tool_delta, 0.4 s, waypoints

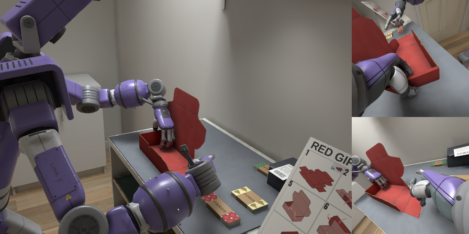R 47 509 832, -53 56 64, 77 1 63, 0, tips 33 83 87, 27 144 97, 5 39 85, -9 31 86. L -57 565 1129, -17 98 -3, -54 -7 84, 42, tips 15 -19 124, 21 -76 126, 4 -76 125, -12 -76 122. Base. Camera 1411, 1 37 93, 100 -2 0

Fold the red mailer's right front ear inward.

R496484499516478477501t499500500i500500500m500497484r500497484 L500501508498501500503t500499500i500500500m500493503r500499500 B500500500
